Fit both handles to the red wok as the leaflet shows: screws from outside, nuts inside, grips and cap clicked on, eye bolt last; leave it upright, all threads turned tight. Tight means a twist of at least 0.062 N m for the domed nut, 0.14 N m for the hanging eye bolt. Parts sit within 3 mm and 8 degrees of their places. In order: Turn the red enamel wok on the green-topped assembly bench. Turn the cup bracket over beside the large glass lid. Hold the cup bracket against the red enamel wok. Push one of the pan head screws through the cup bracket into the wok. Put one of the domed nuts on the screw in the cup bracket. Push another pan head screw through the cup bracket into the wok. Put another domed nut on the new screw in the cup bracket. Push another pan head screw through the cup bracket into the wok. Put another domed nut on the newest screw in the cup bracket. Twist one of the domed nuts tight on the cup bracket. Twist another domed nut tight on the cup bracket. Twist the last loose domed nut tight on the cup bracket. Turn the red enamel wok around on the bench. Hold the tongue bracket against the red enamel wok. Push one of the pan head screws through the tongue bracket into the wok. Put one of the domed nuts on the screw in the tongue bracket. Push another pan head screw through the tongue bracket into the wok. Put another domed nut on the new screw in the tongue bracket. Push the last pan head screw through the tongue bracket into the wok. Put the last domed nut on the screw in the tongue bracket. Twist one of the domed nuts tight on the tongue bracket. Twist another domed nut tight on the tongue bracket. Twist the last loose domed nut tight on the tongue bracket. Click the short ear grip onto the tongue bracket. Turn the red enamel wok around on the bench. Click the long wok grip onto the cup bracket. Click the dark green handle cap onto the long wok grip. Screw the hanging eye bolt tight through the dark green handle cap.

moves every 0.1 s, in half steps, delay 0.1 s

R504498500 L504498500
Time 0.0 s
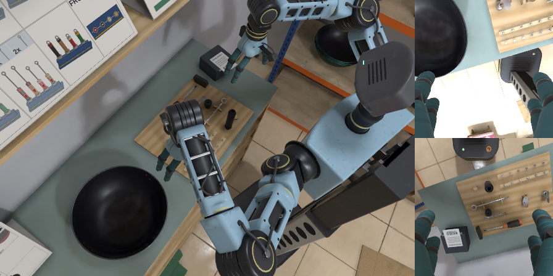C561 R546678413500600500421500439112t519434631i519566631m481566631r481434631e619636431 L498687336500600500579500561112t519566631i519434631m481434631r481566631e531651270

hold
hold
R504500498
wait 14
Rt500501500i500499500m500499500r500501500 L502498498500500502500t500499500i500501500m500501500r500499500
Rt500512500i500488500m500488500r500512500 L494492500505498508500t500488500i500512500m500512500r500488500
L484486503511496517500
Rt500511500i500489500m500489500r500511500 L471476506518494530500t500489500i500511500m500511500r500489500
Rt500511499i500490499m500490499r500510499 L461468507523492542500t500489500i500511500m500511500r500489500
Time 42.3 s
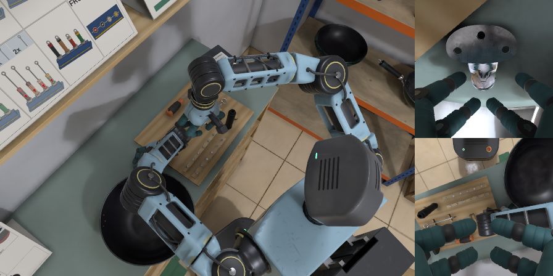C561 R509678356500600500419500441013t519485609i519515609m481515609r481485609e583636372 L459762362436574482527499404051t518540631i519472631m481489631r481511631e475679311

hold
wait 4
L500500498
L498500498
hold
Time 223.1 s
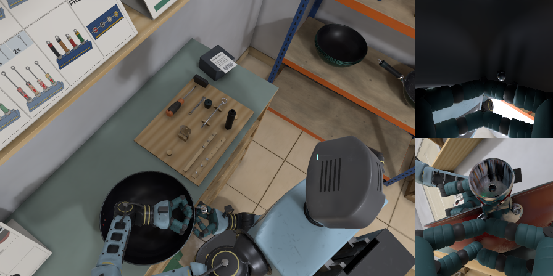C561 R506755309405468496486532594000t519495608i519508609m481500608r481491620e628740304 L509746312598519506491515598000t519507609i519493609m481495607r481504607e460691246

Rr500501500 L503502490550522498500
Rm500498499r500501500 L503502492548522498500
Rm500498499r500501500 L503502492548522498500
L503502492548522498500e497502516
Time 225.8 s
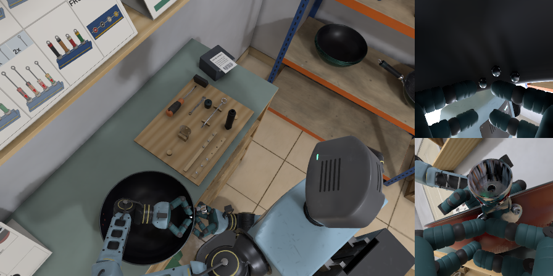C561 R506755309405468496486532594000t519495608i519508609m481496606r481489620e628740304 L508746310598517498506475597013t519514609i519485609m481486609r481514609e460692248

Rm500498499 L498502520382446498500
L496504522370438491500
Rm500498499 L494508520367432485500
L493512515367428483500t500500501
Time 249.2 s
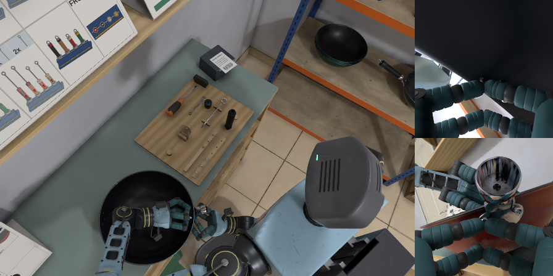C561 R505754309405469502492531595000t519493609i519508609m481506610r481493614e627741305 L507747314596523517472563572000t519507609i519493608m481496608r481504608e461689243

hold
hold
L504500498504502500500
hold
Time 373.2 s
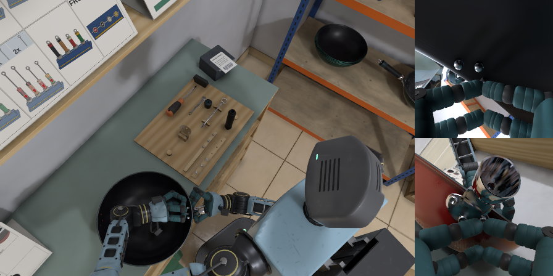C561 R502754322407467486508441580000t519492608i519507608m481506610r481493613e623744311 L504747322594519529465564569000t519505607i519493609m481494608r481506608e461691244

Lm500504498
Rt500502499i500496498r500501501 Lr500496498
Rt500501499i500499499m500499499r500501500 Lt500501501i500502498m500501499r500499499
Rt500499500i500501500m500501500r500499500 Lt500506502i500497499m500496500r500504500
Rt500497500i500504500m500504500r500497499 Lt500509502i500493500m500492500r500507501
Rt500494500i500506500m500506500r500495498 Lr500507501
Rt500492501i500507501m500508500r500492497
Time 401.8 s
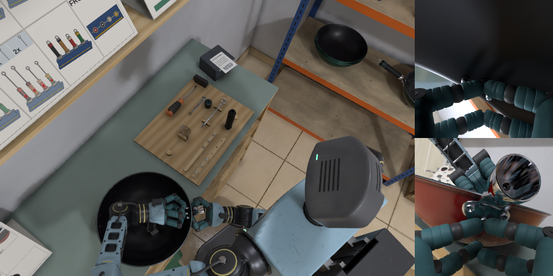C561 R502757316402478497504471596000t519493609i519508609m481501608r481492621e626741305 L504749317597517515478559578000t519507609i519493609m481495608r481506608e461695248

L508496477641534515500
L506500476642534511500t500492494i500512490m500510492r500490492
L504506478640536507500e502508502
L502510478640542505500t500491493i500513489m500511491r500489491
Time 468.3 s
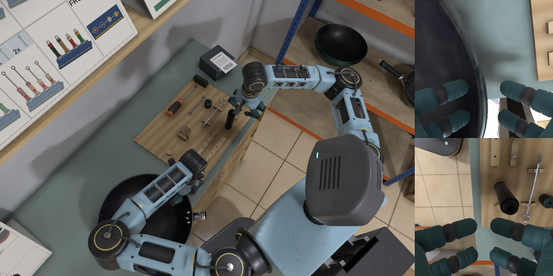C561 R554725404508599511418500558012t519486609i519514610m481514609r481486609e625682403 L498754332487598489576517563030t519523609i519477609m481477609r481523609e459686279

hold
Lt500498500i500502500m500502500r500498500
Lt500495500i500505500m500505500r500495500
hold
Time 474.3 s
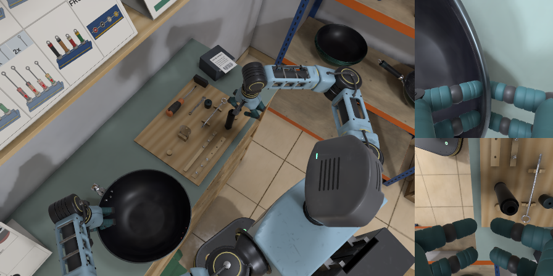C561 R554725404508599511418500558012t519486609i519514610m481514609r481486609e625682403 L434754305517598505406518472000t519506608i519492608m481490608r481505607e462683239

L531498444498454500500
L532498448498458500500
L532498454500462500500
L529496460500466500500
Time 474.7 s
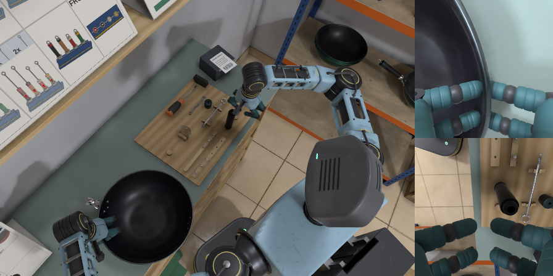C561 R554725404508599511418500558012t519486609i519514610m481514609r481486609e625682403 L438754296515598509415518450000t519506608i519492608m481490608r481505607e467680228

L529498464500470500500
L527498468498472500500
L529498470498474500500
L526496474498474500500t500492493i500509493m500513489e523498470
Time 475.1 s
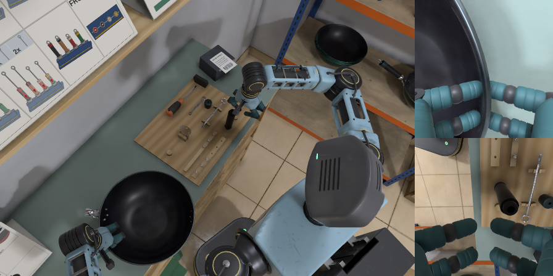C561 R554725404508599511418500558012t519486609i519514610m481514609r481486609e625682403 L442754290514598512425518436000t519506608i519492608m481490608r481505607e472678221

L526498476500476500500
L524498478500478500500
L522498482500482502500
L515498487498488502500
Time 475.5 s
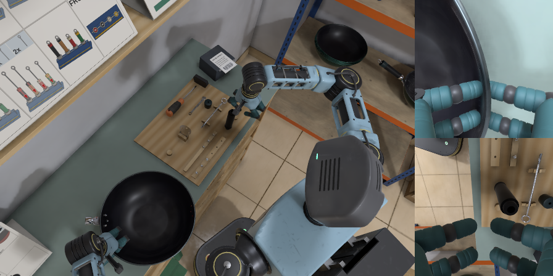C561 R554725404508599511418500558012t519486609i519514610m481514609r481486609e625682403 L446754286512598514434518428000t519506607i519492608m481490608r481504607e476677216

hold
L504498496498496500500
hold
hold
Lt500493494i500508494m500512490r500491491
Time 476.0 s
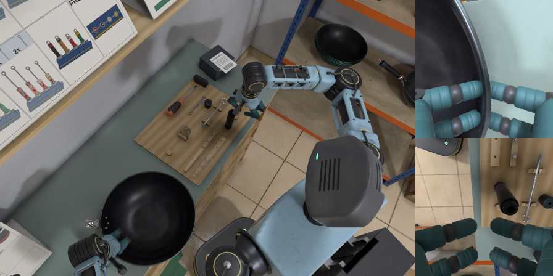C561 R554725404508599511418500558012t519486609i519514610m481514609r481486609e625682403 L447754285512598514436518425000t519506607i519492608m481490608r481504607e478677215

Lt500497497i500504497m500506496r500496496
Lt500501500i500499500m500499500r500501500
Lt500503500i500497500m500497500r500503500
L502496500t500504500i500496500m500495500r500504500
Lt500514500i500487500m500487500r500515500
Lt500515501r500515501
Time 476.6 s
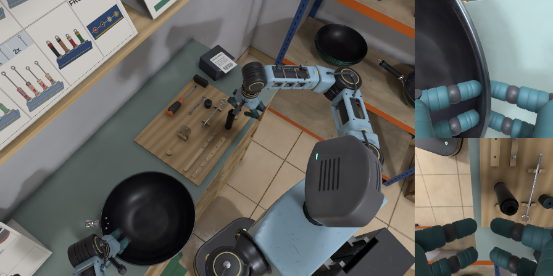C561 R554725404508599511418500558012t519486609i519514610m481514609r481486609e625682403 L447754285512598513437518425003t519509608i519490608m481487608r481507608e478676215

Lt500510501i500491501m500494501
hold
hold
hold
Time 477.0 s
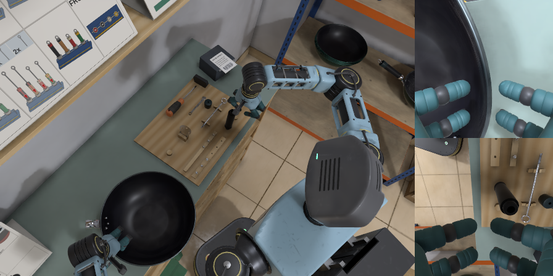C561 R554725404508599511418500558012t519486609i519514610m481514609r481486609e625682403 L447754285511598513437518425027t519522609i519479609m481477609r481521609e478677215

L502468498
L502426498
L502416498
L504440500
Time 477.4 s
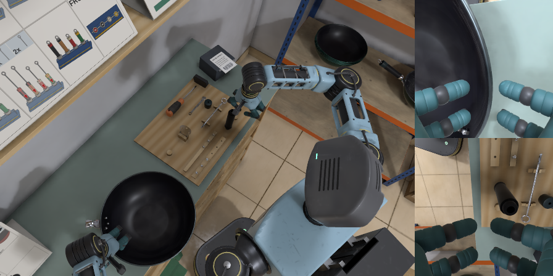C561 R554725404508599511418500558012t519486609i519514610m481514609r481486609e625682403 L447748285511598513437518425028t519522609i519478609m481478609r481522609e479676214

hold
hold
hold
hold
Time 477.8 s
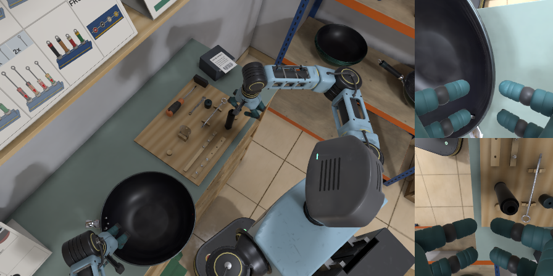C561 R554725404508599511418500558012t519486609i519514610m481514609r481486609e625682403 L447743285511598513437518424028t519522609i519478609m481478609r481522609e480676213

hold
hold
L504498500
L504496500
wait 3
Lt500498502i500503502m500503502r500497502
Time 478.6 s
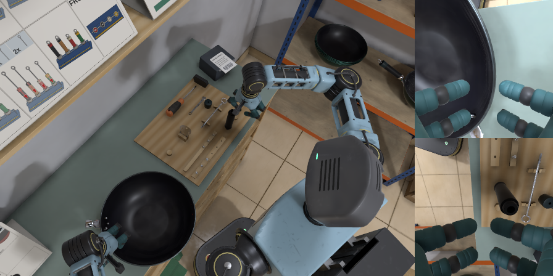C561 R554725404508599511418500558012t519486609i519514610m481514609r481486609e625682403 L447743285511598513437518425028t519522609i519478609m481478609r481522609e480676213

Lt500495506i500504503m500504503r500496503
Lt500495505
Lt500494505i500504502m500504502r500496502
Lt500497505i500504502m500504502r500496502
Lt500500505i500504502m500504502r500496502
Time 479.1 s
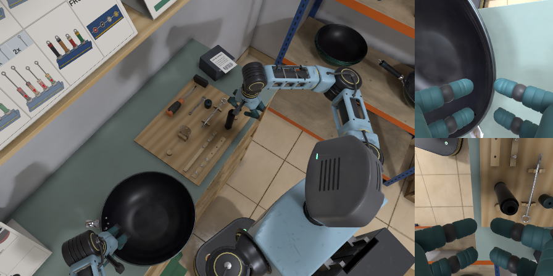C561 R554725404508599511418500558012t519486609i519514610m481514609r481486609e625682403 L447743285512598513437518424019t519517615i519482612m481482612r481518612e480676213

Lt500503506i500504502m500504502r500496502
Lt500505505i500503502m500503502r500496502
Lt500506505i500501502m500502502r500498502
Lt500507505i500500503m500500503r500500503
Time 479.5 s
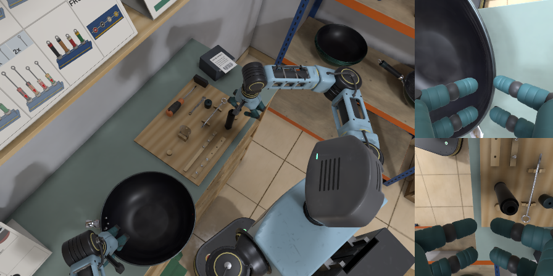C561 R554725404508599511418500558012t519486609i519514610m481514609r481486609e625682403 L447743285512598513437518425016t519519622i519486614m481486614r481514614e480676213

Lt500507505i500499503m500499503r500501503
Lt500507504i500498503m500498503r500502503
Lt500507504i500497503m500497503r500502503
Lt500507503i500497503m500497503r500503503
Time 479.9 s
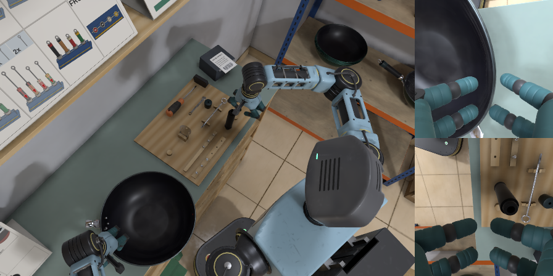C561 R554725404508599511418500558012t519486609i519514610m481514609r481486609e625682403 L447743285512598513437518425024t519526627i519486617m481486617r481514617e480676213

L504488504502498498500i500497503m500497503r500503503
L505470510507496493500i500497503m500497503r500503503
L508444521511492485500i500497503m500497503r500503503
L511416533518488475500i500497503m500497503r500503503
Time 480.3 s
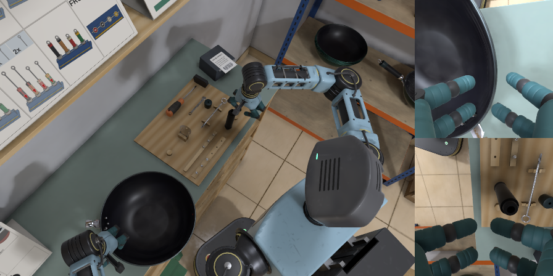C561 R554725404508599511418500558012t519486609i519514610m481514609r481486609e625682403 L447741286512598514438519424035t518534631i519482621m481482621r481517621e480676213

L516404547523482468500i500497503m500497503r500503503
L525412564523478460500i500497503m500496503r500503503
L535434583524474454500i500496502m500496502r500503502
L546462600522470448500i500496502m500496502r500504502
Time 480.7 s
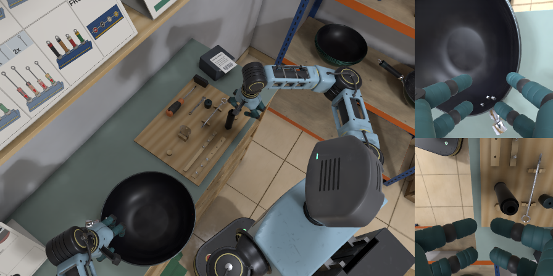C561 R554725404508599511418500558012t519486609i519514610m481514609r481486609e625682403 L450728293525593526449536422039t518534631i519479624m481478625r481521624e478676214

L553484613520468445500i500496502m500496502r500504502
L557500617515466443500i500497502m500497502r500504502
L559510619511464445500i500497502m500497502r500503502
L559514619505464444500i500497502m500497502r500503502
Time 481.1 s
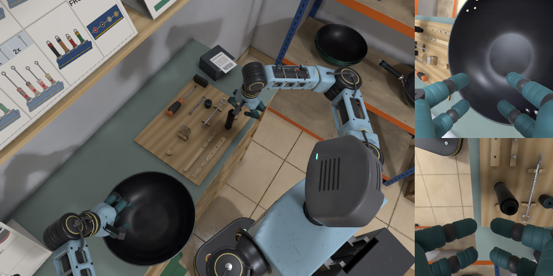C561 R554725404508599511418500558012t519486609i519514610m481514609r481486609e625682403 L457723310544579541475555421044t518534631i519474627m481474627r481525626e472677221

L559518619500462446500i500497502m500497502r500503502
L559522619498462448500i500497502m500496502r500503502
L561526619494462449500i500496502m500496502r500504502
L561528617490462451500i500496502m500496502r500504502e466522575
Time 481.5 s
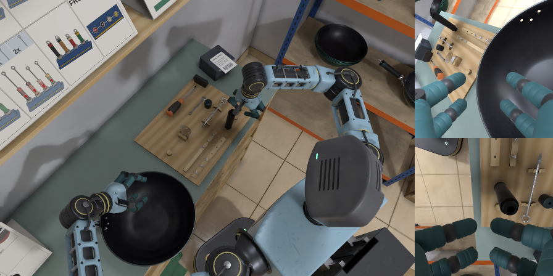C561 R554725404508599511418500558012t519486609i519514610m481514609r481486609e625682403 L465725327556566551504559419047t518534631i519471629m481471629r481528628e465680231

L563528617486462453500i500496501m500497501r500504501
L561530617484462455500i500497501r500503501
L561532617481462458500
L561536617479462460500
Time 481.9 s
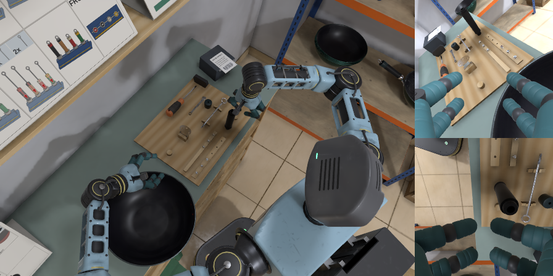C561 R554725404508599511418500558012t519486609i519514610m481514609r481486609e625682403 L474729347561553559535549420051t518534631i519467631m481467631r481533630e460684243

L563536615479462462500e486518599
L563540615477464464500e489496609
L561544613477464466500e494476622
L557550611474464470500e503472631
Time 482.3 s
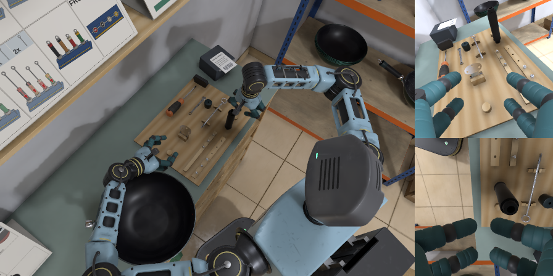C561 R554725404508599511418500558012t519486609i519514610m481514609r481486609e625682403 L484735366560546565560529425052t518534631i519465631m481466631r481534631e458687259

L552558601476466476500e512484623
L545562586477470482500e519500610
L535560563483476487500e519514582
L521552538e516520551
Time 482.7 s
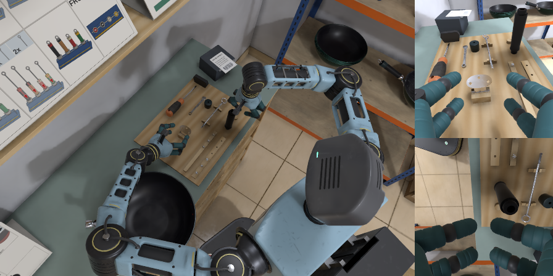C561 R554725404508599511418500558012t519486609i519514610m481514609r481486609e625682403 L493742384556545570575507435052t518534631i519465631m481466631r481534631e458684278

L511538517e510520527
L506522504e505512512
hold
L502504498500498500500
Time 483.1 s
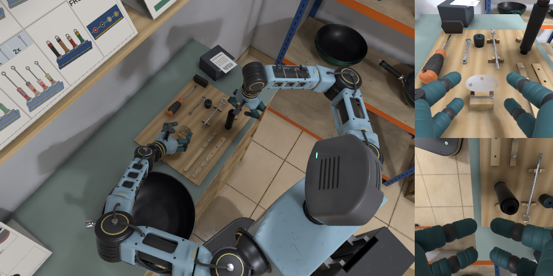C561 R554725404508599511418500558012t519486609i519514610m481514609r481486609e625682403 L496751390552547571581500441052t518534631i519465631m481466631r481534631e460687284

hold
hold
L504502502
L505506508
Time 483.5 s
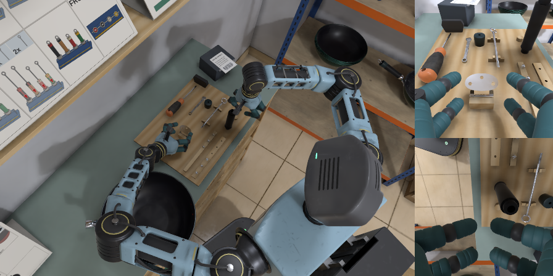C561 R554725404508599511418500558012t519486609i519514610m481514609r481486609e625682403 L496751390552547572581500442052t518534631i519465631m481466631r481534631e460687285

L511510517e510502525
L512514521e513502535
L514514523e515500537
L512514519
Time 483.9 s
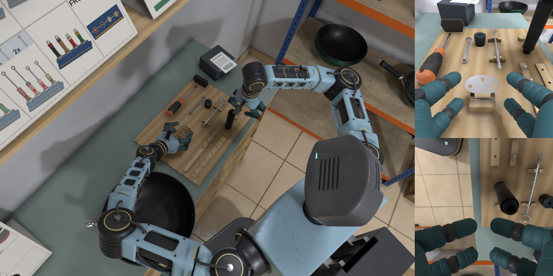C561 R554725404508599511418500558012t519486609i519514610m481514609r481486609e625682403 L497753393552547572581500441052t518534631i519465631m481466631r481534631e461688288

L511510513
L507506509
L506502504
hold
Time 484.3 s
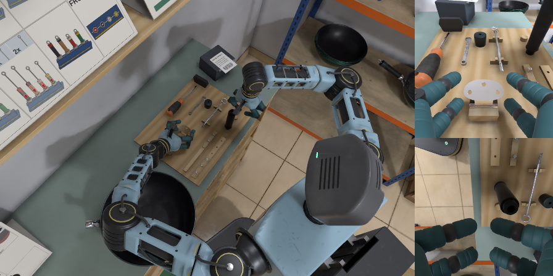C561 R554725404508599511418500558012t519486609i519514610m481514609r481486609e625682403 L499755395552547572581500441052t518534631i519465631m481466631r481534631e463688291

hold
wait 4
L498500496
hold
hold
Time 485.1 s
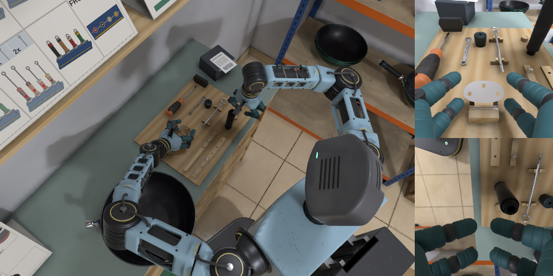C561 R554725404508599511418500558012t519486609i519514610m481514609r481486609e625682403 L499755396552547572581500442052t518534631i519465631m481466631r481534631e463689292

hold
hold
L502498498
L504496498
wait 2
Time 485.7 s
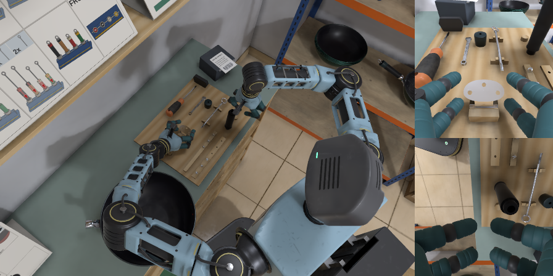C561 R554725404508599511418500558012t519486609i519514610m481514609r481486609e625682403 L499755396552547572581500442052t518534631i519465631m481466631r481534631e463689291

hold
Lm500508500r500493500
Lm500512501r500488501
Lm500512501r500488501
Lm500512500r500488500
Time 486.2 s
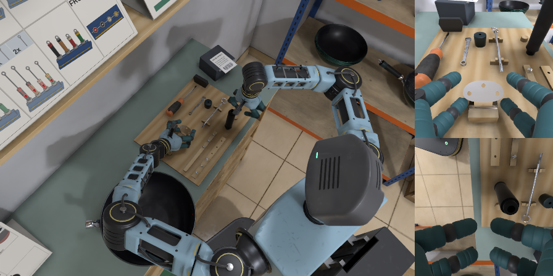C561 R554725404508599511418500558012t519486609i519514610m481514609r481486609e625682403 L499755396552547572581500442052t518534631i519465631m481472631r481529631e463688291

Lm500513499r500487499
Lm500513499r500487499
Lm500513499r500487499
Lm500514498r500487498
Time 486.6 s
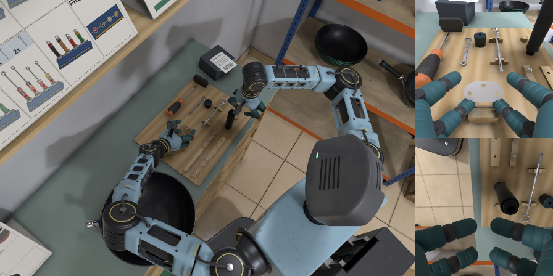C561 R554725404508599511418500558012t519486609i519514610m481514609r481486609e625682403 L499755396552547572581500442052t518534631i519465631m481481633r481519632e463688291

Lm500515497r500486497
hold
Lr500486496
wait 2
L504500502e503494508
L504496502e503490510
L504490500e501484508
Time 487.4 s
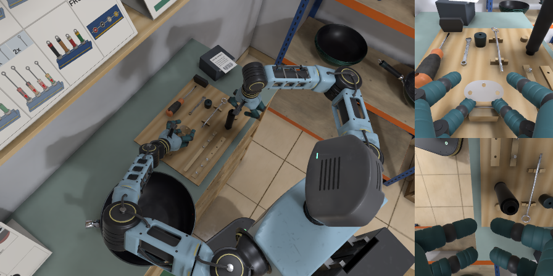C561 R554725404508599511418500558012t519486609i519514610m481514609r481486609e625682403 L499755396552547572581500442052t518534631i519465631m481482634r481518634e463688291

L504484500
L504474500
L504468500
L504460500
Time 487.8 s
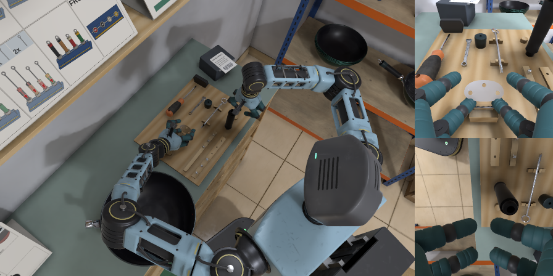C561 R554725404508599511418500558012t519486609i519514610m481514609r481486609e625682403 L499753396552547572581500442052t518534631i519465631m481483634r481518634e463685292

L504458498
L500458498
L500464498
L500474498
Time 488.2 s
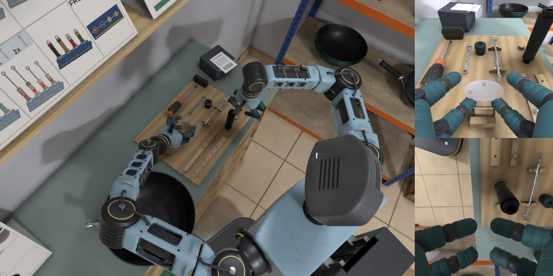C561 R554725404508599511418500558012t519486609i519514610m481514609r481486609e625682403 L499747396552547572581500442052t518534631i519465631m481482634r481518634e462681291

hold
L502494498
hold
hold
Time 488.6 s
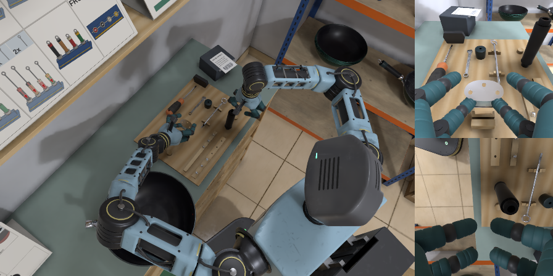C561 R554725404508599511418500558012t519486609i519514610m481514609r481486609e625682403 L499744396552547572581500442052t518534631i519465631m481482634r481518634e462678291

R500494498e498492500 L502494498e504496504
R500482498e498478500 L502482498e504482504
R500462498e498460500 L502462498e502464504
R502446496e498446500 L500446498e502448504
R502438496e498438500 L500438496e502440504
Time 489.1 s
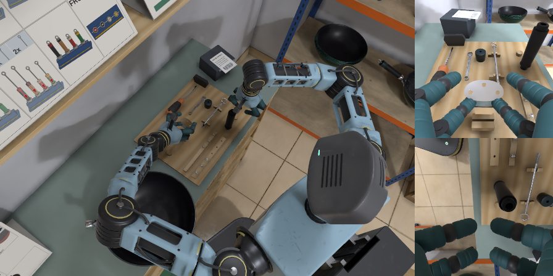C561 R554723404508599511418500558012t519486609i519514610m481514609r481486609e625680403 L499741396552547572581500442052t518534631i519465631m481482634r481518634e462676291

R502442496e496440502 L500442496e500444504
R502454498e498454500 L502454498e502458502
hold
hold
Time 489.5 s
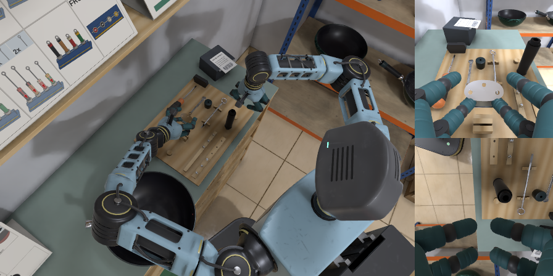C561 R554713404508599511418500558012t519486609i519514610m481514609r481486609e625670403 L499732396552547572581500442052t518534631i519465631m481482634r481518634e462667291

hold
R500498498
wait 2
R493512489 L491496481507512509500
R482526478500502500500 L479494464514526519500
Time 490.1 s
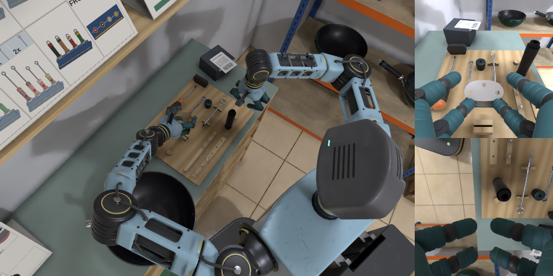C561 R554712404508599511418500558012t519486609i519514610m481514609r481486609e625669403 L499731396552547572581500442052t518534631i519465631m481482634r481518634e462666291

R467550463 L463492439525544532500
R452568450498502498500 L448490420537560541500
R445580441498502498500 L438486405544570548500
R441586437498502500500 L428486398548576550500
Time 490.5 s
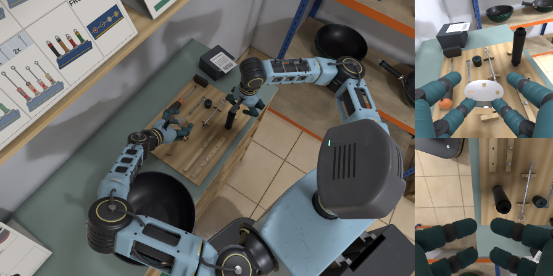C561 R550719399509599511419501558012t519486609i519514610m481514609r481486609e620672403 L495730389558547567567518428052t518534631i519465631m481482634r481518634e460665285

R441588435 L422484395552576550500
R441588435 L420484393552578548500
R441590435 L420482393554576547500
R441588437502500502500 L418482393554576547500
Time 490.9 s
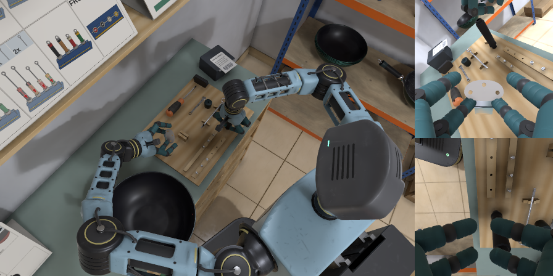C561 R541731391510599510419502559012t519486609i519514610m481514609r481486609e609679401 L485728374569548555531549419053t518534631i519465631m481482634r481518634e458666276

R441588437e426540468 L418480395555576545500
R443586439504498502500e431534466 L418480395555578545500
R452572446 L420480393555578543500
R463556459504498504500 L424482394557580543500
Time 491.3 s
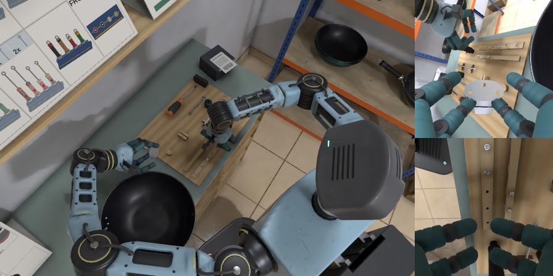C561 R530747380510599511419502559012t519486609i519514610m481514609r481486609e598685396 L470725355576553538478576439053t518534631i519465631m481482634r481518634e457666269

R478534474 L430482396557580543500
L438482397557580543500
L448484399557582541500e500486470
L460488402555582541500
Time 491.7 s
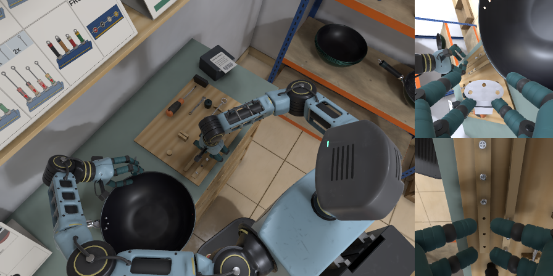C561 R525754375509599512419500559012t519486609i519514610m481514609r481486609e592689392 L459723340576560525445580475053t518534631i519465631m481482634r481518634e457665264

L475492410555584541500
L491496415553584542500
L516502423551584542500
L540508431549582542500
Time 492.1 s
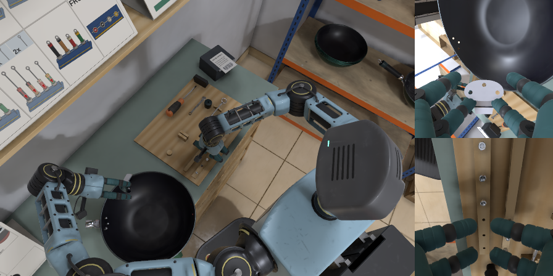C561 R525755374508599512419500559012t519486609i519514610m481514609r481486609e592689392 L452722323568572512429561534053t518534631i519465631m481482634r481518634e457663255

L569514443547580540500
L590520455543576538500
L609522473535566533500
L619526488526554528500
